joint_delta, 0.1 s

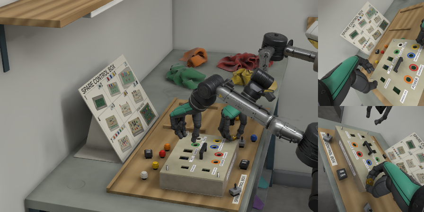R joints 112 15 -93 111 64 -70 69, 438 129 89, 0 0 -100, 83 56 0, 16, tips 15 31 124, 24 61 124, 6 64 125, -10 40 63, -21 40 57. L joints 110 79 -78 99 100 -72 -9, 540 359 184, 0 0 -100, -88 48 0, 30, tips 15 -24 124, 23 -69 126, 7 -69 125, -10 -40 66, -22 -39 59. Torso joints 168. Base. Camera 162 1782 898, 29 -88 -38, -95 -31 -2

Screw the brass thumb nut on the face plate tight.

R518462490490489426637485t503522492i498491497m500488496r500500498l500500499 L500500500500500500500501t500499500i500501500m500500500r500500499l500500500
